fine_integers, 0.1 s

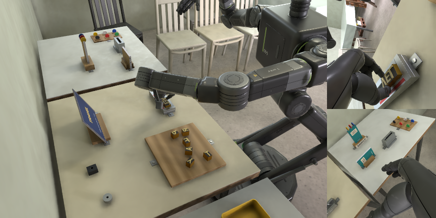R 366 -381 290, 40 64 -66, 68 -69 -25, 96, tips 15 -12 123, 21 106 124, 4 106 125, -13 107 122, -28 104 102. L 542 7 41, 12 -47 -87, 96 27 -1, 11, tips 15 -29 124, 15 -64 126, 7 -45 63, -11 -43 56, -22 -42 51. Base. Camera 665 871 694, -11 -77 -63, -99 14 0
36604,-38144,28973,-23347,-8067,-8774,9600,1496,-1203,12307,2111,10565,12424,396,10633,12532,-1254,10669,12162,-2815,10436,10222,54193,746,4134,16308,21636,-4381,1063,1537,-2899,12430,1497,-6436,12563,688,-4488,6310,-1056,-4257,5575,-2189,-4157,5086,0,0,0

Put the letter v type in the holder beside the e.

36576,-38134,28992,-23346,-8068,-8778,9600,1492,-1200,12307,2113,10562,12425,393,10631,12533,-1256,10666,12164,-2816,10434,10224,54172,966,4115,16283,21654,-4363,0,1610,-4055,12152,1693,-5275,12235,686,-4493,6306,-1028,-4248,5576,-2115,-4070,5169,2,15,-2
